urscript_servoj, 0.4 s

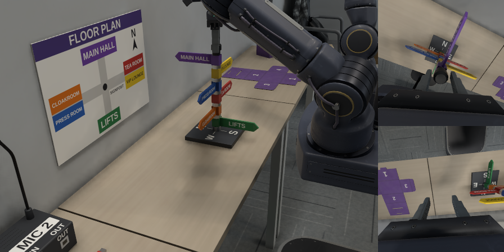R joints 1 9 -9 96 -19 73 -5, 411 -342 1067, 0 0 -100, 0 100 0, 52. L joints -9 55 56 71 -54 94 -98, 473 -52 1064, 0 0 -100, 32 -95 0, 45. Torso joints 518. Base. Camera 17 1063 1381, 41 -80 -44, -90 -44 -4
servoj([0.0146, 0.1518, -0.1611, 1.6713, -0.3343, 1.2714, -0.0830]) # right
rq_move(134) # right
servoj([-0.1518, 0.9596, 0.9854, 1.2364, -0.9341, 1.6418, -1.7098]) # left
rq_move(152) # left
set_torso([0.518])
set_base([0.000, 0.000, 0.0000])

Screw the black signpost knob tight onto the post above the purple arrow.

servoj([-0.2018, 0.9047, 0.8591, 1.2436, -0.8471, 1.5821, -0.9190]) # left
set_base([0.000, 0.000, -0.0002])
